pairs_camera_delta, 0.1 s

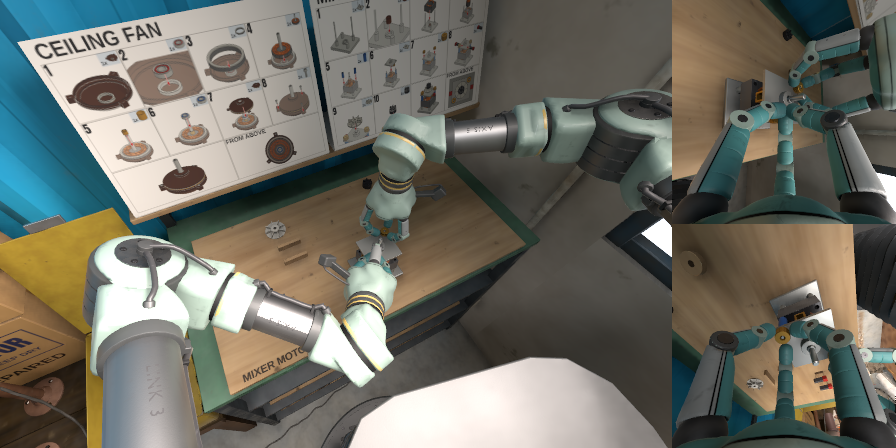R 106 13 670, 1 58 81, -45 73 -52, 21, tips 0 -20 147, 18 6 146, -13 11 146. L 79 69 619, 21 -40 89, 11 -90 -43, 0, tips 0 10 146, 7 -1 146, -6 -1 145. Base. Camera 683, -1 -58 -82

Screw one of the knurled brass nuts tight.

R: position x=+0 y=+0 z=+1 rotation rx=-0.4 ry=-13.9 rz=-19.2 grip=+3 thumb thumb_x=+0 thumb_y=-1 thumb_z=+0 index index_x=+1 index_y=+2 index_z=+1 middle middle_x=-3 middle_y=+0 middle_z=+1 | L: position x=-1 y=+2 z=+3 rotation rx=-0.5 ry=-0.2 rz=+0.0 thumb thumb_x=+0 thumb_y=-3 thumb_z=-1 index index_x=-4 index_y=-2 index_z=-2 middle middle_x=+3 middle_y=-5 middle_z=+0 | base forward=+0 left=+0 turn_left=+0.0
